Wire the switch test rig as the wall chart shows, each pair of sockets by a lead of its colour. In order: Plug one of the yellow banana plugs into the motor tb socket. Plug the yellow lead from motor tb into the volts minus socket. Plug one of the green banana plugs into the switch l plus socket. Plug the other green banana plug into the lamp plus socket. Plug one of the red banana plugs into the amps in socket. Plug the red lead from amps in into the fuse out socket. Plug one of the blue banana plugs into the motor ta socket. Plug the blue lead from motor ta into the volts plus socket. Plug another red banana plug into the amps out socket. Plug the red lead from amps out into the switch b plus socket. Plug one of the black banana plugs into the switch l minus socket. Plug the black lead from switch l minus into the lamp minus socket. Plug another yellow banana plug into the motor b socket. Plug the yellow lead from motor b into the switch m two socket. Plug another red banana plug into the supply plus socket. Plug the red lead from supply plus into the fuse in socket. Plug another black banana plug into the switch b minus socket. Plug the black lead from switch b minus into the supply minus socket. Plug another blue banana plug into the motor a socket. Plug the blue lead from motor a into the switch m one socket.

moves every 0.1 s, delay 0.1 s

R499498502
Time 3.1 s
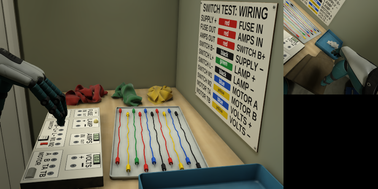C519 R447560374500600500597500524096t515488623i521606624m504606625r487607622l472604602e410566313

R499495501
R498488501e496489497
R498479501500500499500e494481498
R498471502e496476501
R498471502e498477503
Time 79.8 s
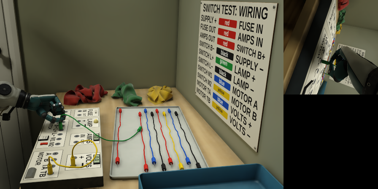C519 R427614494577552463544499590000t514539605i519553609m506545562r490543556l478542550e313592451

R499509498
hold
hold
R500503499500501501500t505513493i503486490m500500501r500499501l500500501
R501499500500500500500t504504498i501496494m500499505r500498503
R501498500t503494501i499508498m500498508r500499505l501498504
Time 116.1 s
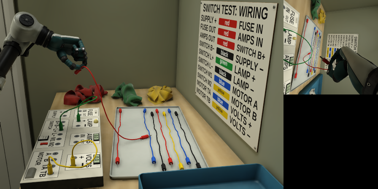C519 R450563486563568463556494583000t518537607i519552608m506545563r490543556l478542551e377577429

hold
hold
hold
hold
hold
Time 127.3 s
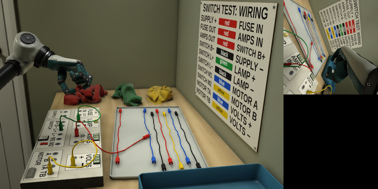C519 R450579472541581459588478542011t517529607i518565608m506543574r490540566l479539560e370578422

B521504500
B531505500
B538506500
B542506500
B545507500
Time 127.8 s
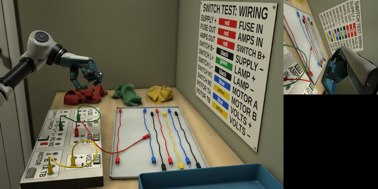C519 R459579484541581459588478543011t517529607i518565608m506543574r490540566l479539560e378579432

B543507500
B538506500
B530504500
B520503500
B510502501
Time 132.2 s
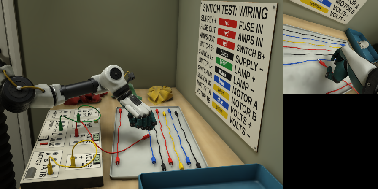C519 R500621491504600507588500452011t517529607i518565608m506543574r490540566l479539560e401579466

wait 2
R499505501500504500500
R500512502501509500500
R500517503501512500500
R500518502500512500500
R499516502500508500500
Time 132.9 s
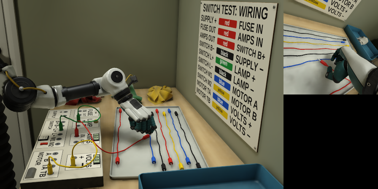C519 R501625491505600508583500443011t517529607i518565608m506543574r490540566l479539560e401580471

R499513501
R499508500
R499505500
hold
R498499500
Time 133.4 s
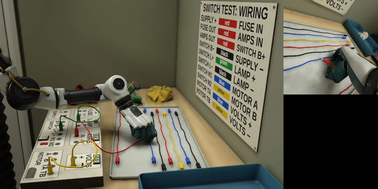C519 R501632491505600507578501438011t517529607i518565608m506543574r490540566l479539560e401581477

hold
hold
hold
Rt500505499i500495500
hold
Rt500504500i500495500
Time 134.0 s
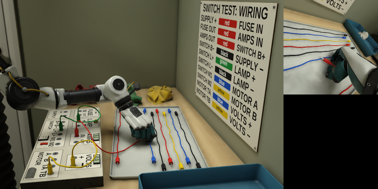C519 R501632491505600507578501438007t517531606i518563608m506543574r490540566l479539560e401582477

Ri501495500
Rt500501500i500495500
Rt501502500i501495500
Rt501503500i501495500
Rt500503500i501495500
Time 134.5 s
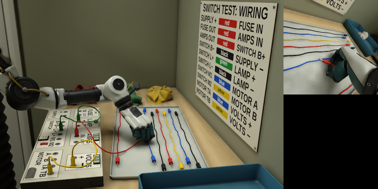C519 R501632491505600507578500438000t518535606i519556608m506543574r490540566l479539560e401582476

Rt500503500i500499500
Rt500502498i500497498
Rt501506496i501492495m500500497r500500498l500500498
Rt501511494i502488493r500500497
R499497500t501511494m500500497l501500497
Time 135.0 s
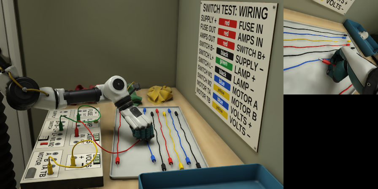C519 R501632491505600507578500438000t518537606i519553608m507543572r490540565l479539559e401582476

R499495500t501509496i502491495m500500497r500500497l501501497
R499492501t501505498i500494497m500500497r500500497
R499490500t501504498m500500497l500500498
R499486500m500500497r500500497l500500498
R499480500t501505498m500500497l500500498
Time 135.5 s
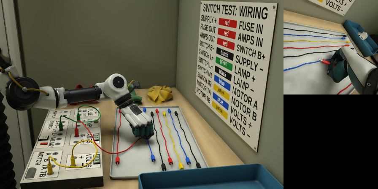C519 R501630491505600507578501438000t517537606i519553608m507544568r490540561l479539555e401581476

R499477500m500500497r500501497l500501498
R499480500
R498487500m500501498r500501498l500501498
R499492500
R499496500
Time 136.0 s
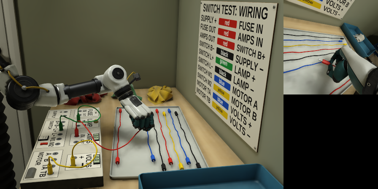C519 R501622491505600507578501438000t517537606i519552608m507544564r490541557l478541552e402580473

Rm500501499r500501499l500501499
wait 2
R497493502498497499500
R496488505495493498500
R494481507492489497500
R492477510491486497500
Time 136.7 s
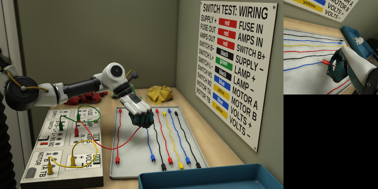C519 R500619492506600503582497443000t517537606i519552608m507545563r490542556l478542550e402580473

R491475511490484497500
R491475511490483497500
R491474510489483496500
R491474510489483496500
R491474511489483496500
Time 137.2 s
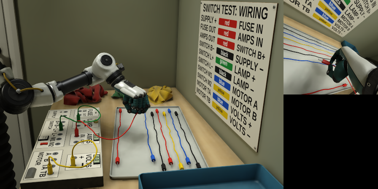C519 R496607497514598488594483470000t517536606i519552608m507545563r490542556l478542550e399581469

R491475511490484497500
R492475511490484497500
R492475511490484497500
R491475511490483496500
R491474511490483496500
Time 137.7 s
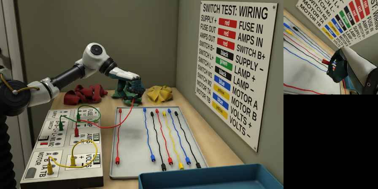C519 R493595502525594476597475501000t517536606i519552608m507545563r490542556l478542550e397582466

R491475511490484497500
R492477510490485497500
R494483508493489498500
R496488505496493498500
R498493503498497499500
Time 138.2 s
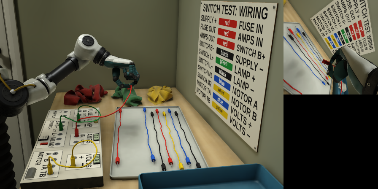C519 R490585506536588469592472528000t517536606i519552608m507545563r490542556l478542550e397581463

hold
hold
hold
hold
B499501500
B495508500
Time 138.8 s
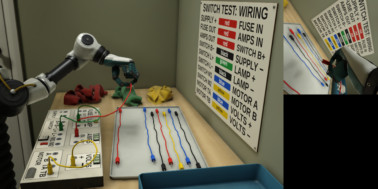C519 R490584506537587469591472530000t517536606i519552608m507545563r490542556l478542550e397581463

B488519500
B482530500
B477537500
B475540500
B478536500
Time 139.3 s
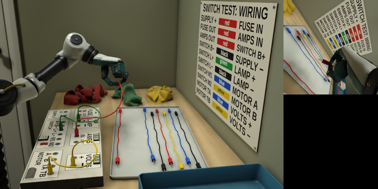C519 R474584511538587469591472530000t517536606i519552608m507545563r490542556l478542550e379581468

B483528500
B490516500
hold
hold
hold
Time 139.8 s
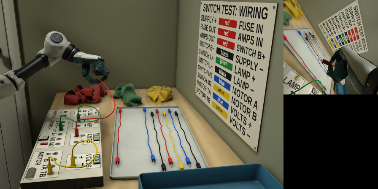C519 R462584513538587469591471530000t517536606i519552608m507545563r490542556l478542550e370580470

hold
hold
hold
hold
hold
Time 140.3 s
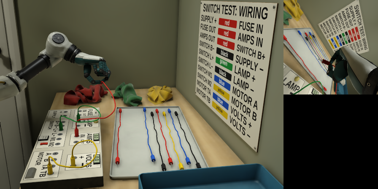C519 R463584513537587469591472530000t517536606i519552608m507545563r490542556l478542550e370581470

R498500502498497499500
R496501505496493499500
R493502508493489498500
R492504510491486497500
R491505511490484496500
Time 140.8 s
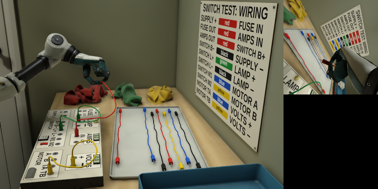C519 R462585515541585468588472539000t517536606i519552608m507545563r490542556l478542550e369581469

R491506511490483496500
R491505511490483496500
R491506511489483497500
R492505511489484497500
R492505511490484497500
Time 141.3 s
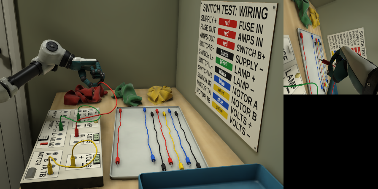C519 R459588520556576467571477567000t517536606i519552608m507545563r490542556l478542550e363583466

R491505511490484496500
R491505510490483496500
R491505511490483497500
R492505511490484497500
R492507511490484497500
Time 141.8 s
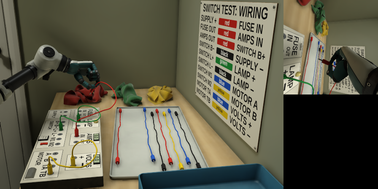C519 R455591525569566472548487587000t517536606i519552608m507545563r490542556l478542550e360584462

R491509510490485497500
R490515508492488498500
R489521506495491498500
R489528503
R489530501499498500500
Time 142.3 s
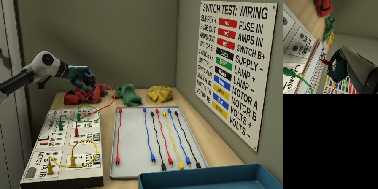C519 R451598530578559479527499596000t517536606i519552608m507545563r490542556l478542550e355586462

R491525501
R494517501
R497507501
hold
hold
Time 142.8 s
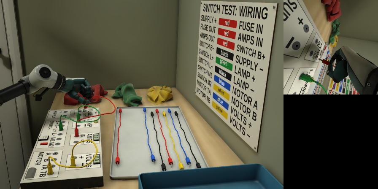C519 R448609530578559480525500597000t517536606i519552608m507545563r490542556l478542550e348590464

hold
hold
hold
R495503502500500502500
R491507504501500504500
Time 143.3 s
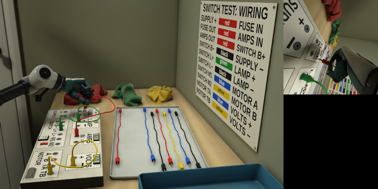C519 R448609530578559480525500597000t517536606i519552608m507545563r490542556l478542550e347590464

R490509505501500505500
R492508504
R496507502500500502500
R498506501
R499504500
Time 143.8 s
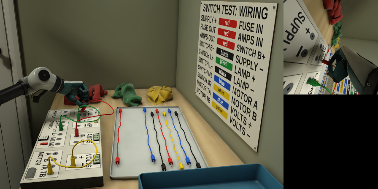C519 R444613531575564481525500597000t517536606i519552608m507545563r490542556l478542550e345592466

R499502500
R498501501
R497499501
R495497501500500498500
R493495501499500497500
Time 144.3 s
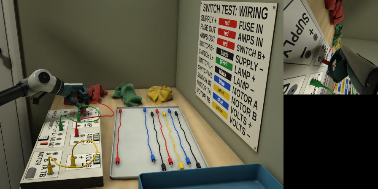C519 R444615531574564481525500597000t517536606i519552608m507545563r490542556l478542550e344592466

R492495501499500496500
R492496501499500496500r499501500
R492497501499500496500
R492497501499500496500
R491498502499500496500t501507496i501493496
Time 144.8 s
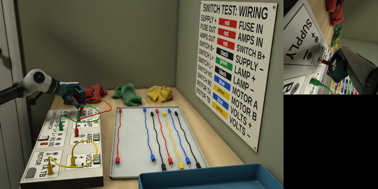C519 R441613532578559480525500597000t517536607i519552608m507545563r490543556l478542550e340593466

R491498502499500496500t502509495
R492499501499500497500t502510495i502491495
R492500501499500497500t502511494i502490494
Rt502512493i503489492
R497499501t502513493i503488492
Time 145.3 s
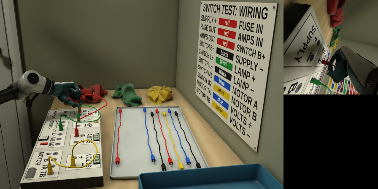C519 R437612532582554479525500597000t517537607i519552609m507545563r489543556l478542550e334595467

hold
hold
R499503501t502516490i503485489
R499506500
R499508499i504484489
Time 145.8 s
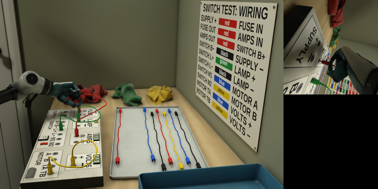C519 R437613532582553479525500597000t517537607i519553609m507545563r489543556l478542550e333595468

R500509498t502517490
R500509498
R499510498
R499511498
R499512497
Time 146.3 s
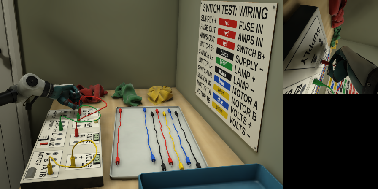C519 R437614532583552480524499597000t517537607i519553609m507545563r489543556l478542550e333595468

R500508498
R500508499
hold
hold
R500503499499500500500t502514491i503486490m500499501r500500501l500500501
R501498500500500500500t501506496i501496495m500498504r501498503l501498502
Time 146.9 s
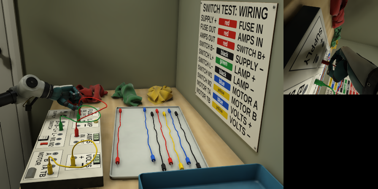C519 R437615532583552480524499597000t517537607i519553609m507545563r489543556l478542550e333595468

R500497500t501496500i499508498m500500506r500499505l501497505
R498496501t501491500i499512499m500499506r500499505l501498508
R491492503t500490501i498512500r500499504
R484487505i499506501m500500502r500500502
R479479506t500498500m499500505r500500502
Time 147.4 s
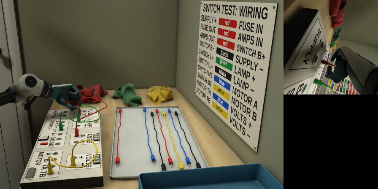C519 R435614532583553480524499597010t518529607i518565607m507543570r490541563l479539559e332595467

R478471506i500499500r500500502
R482461506t500501500i500499500m500500503r500500502
R488456506501502501500r500500502
R497458507503505503500
R505467509506508505500r500499501
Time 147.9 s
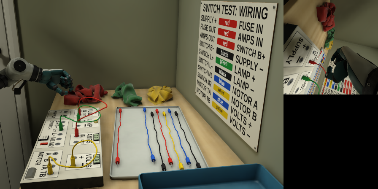C519 R426597534582553479526498597010t518529607i517565608m506543574r490541565l479539559e327597471

R512476511508510507500
R516483513509512508500
R518486514511514509500
R518486513511514509500
R517485513511514509500
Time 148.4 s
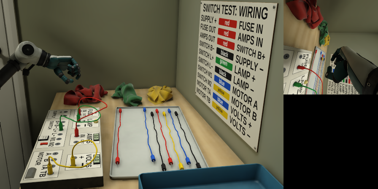C519 R433588540569567474545488588010t518529607i517565608m506543574r490540566l479539559e338599487

R517485513511514508500
R517486513511514508500
R517486512510514509500
R516486512510513509500
R515487511510512508500
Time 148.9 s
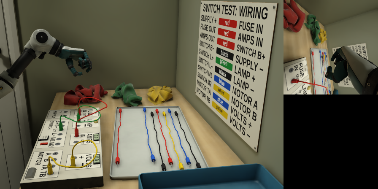C519 R442582546551582473567482572010t518529607i517565608m506543574r490540566l479539559e351595503

R511490509508509505500
R507492506505506503500
R502495503502503502500
hold
hold
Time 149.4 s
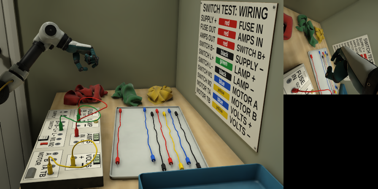C519 R446579549541588476577481561010t518529607i517565608m506543574r490540566l479539559e359591510

hold
hold
hold
R498499500
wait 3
B502497500
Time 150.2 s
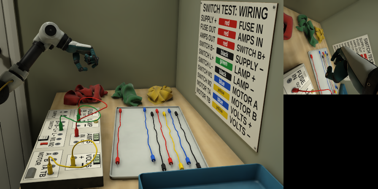C519 R446579549541588476577481562010t518529607i517565608m506543574r490540566l479539559e359591510

B509488500
B519476500
B527466501
B532459501
R504502500500500500500 B534456501
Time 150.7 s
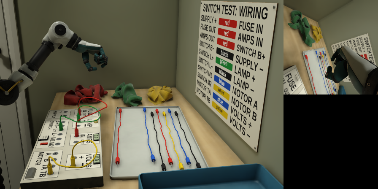C519 R459579547541588476576481562010t518529607i517565608m506543574r490540566l479539559e371591508

R499499500 B532458501
B526466500
B519476500
B509489500
hold
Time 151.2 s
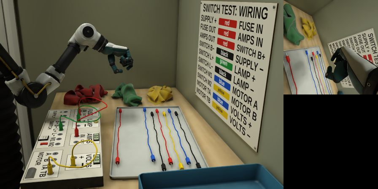C519 R483580544541588476576481562010t518529607i517565608m506543574r490540566l479539559e394591505

hold
hold
hold
hold
hold
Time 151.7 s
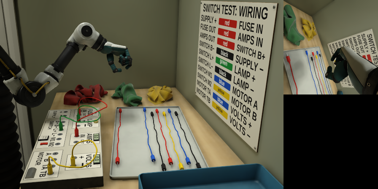C519 R482579544541588476576481562010t518529607i517565608m506543574r490540566l479539559e395591505

hold
hold
hold
hold
R502504502502502501500
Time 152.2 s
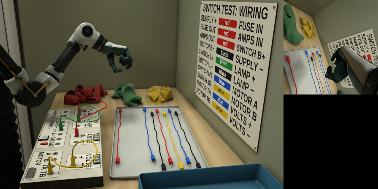C519 R482579544542588476576481562010t518529607i517565608m506543574r490540566l479539559e396591505

R505510504504505503500
R509518507506508505500
R512525510508511507500
R514529511510512508500
R515529512510512507500
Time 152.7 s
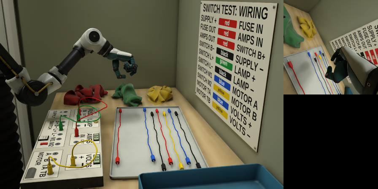C519 R487589548531593480585482550010t518529607i517565608m506543574r490540566l479539559e396590506

R515528511510512507500
R514529511510513508500
R515529511510513508500
R515529511510513507500
R515529511510512507500
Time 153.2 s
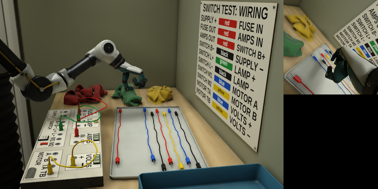C519 R494604554514599491595489528010t518529607i517565608m506543574r490540566l479539559e400587510

R514529511510512507500
R513527510510512507500
R512524509509511506500
R509517507507508505500
R505510505504505503500
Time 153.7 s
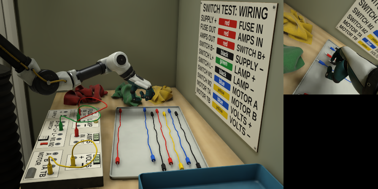C519 R501619559501600506600498507010t518529607i517565608m506543574r490540566l479539559e406582515

R501503502
hold
hold
R499498500
hold
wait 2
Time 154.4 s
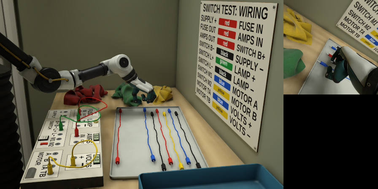C519 R502621560500600508600500504010t518529607i517565608m506543574r490540566l479539559e407580516

R500505500500496500500
R500512499500492500500
R501517499501490500500
R500517499501491500500
R500514499500494500500
